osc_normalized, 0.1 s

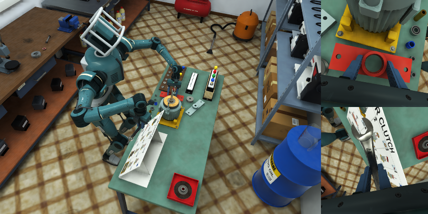R 431 -346 1100, 0 0 -100, 98 -20 0, 17. L 473 210 827, 3 -49 -87, -100 -6 0, 56. Base. Camera 737 -1047 2150, -18 63 -76, 95 32 4

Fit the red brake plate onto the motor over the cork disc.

[0.000, 0.000, 0.000, 0.000, 0.000, 0.000, 1.00, -0.030, -0.022, 0.158, -0.005, -0.004, 0.114, 0.17, 0.000, 0.000, 0.000]
